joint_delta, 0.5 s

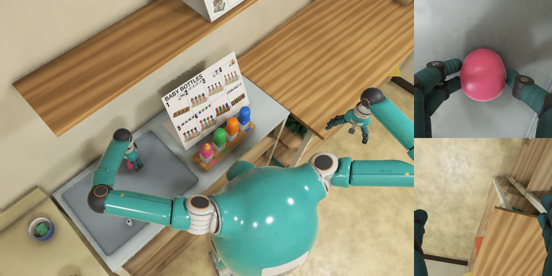R joints 84 146 -58 135 128 -95 -26, 151 -429 281, 0 0 -100, 75 66 0, 126, tips 0 -75 146, 12 74 147, -12 74 147. L joints 69 84 -75 97 -87 73 54, 435 412 31, 0 0 -100, 91 42 0, 46, tips 0 33 146, 12 -31 147, -12 -29 147. Torso joints 487. Base. Camera -305 346 1453, 46 -18 -87, -34 -94 2

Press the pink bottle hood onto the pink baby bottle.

R500501500500500500499500 L508506505504506511500481t500467488i500526493m500524492 B500500500
